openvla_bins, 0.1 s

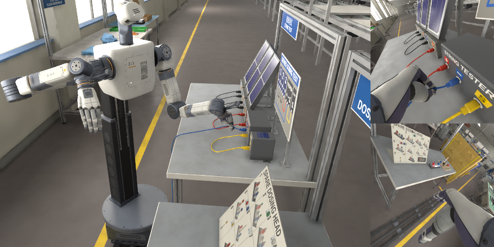R -351 -3 1193, 0 89 45, 40 42 -82, 96, tips 15 -12 123, 21 106 124, 4 106 125, -13 107 122, -28 104 102. L 272 24 1740, 39 85 37, -17 46 -87, 0, tips 10 -43 124, 17 -49 125, 6 -45 63, -10 -43 56, -22 -42 51. Base. Camera 863, 0 -89 -45

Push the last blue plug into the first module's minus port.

128 128 128 128 128 128 255 128 128 128 128 128 128 128 128 128 128 128 128 128 128 128 128 126 128 129 130 128 0 128 128 128 128 128 128 128 128 128 128 128 128 128 128 128 128 128 128
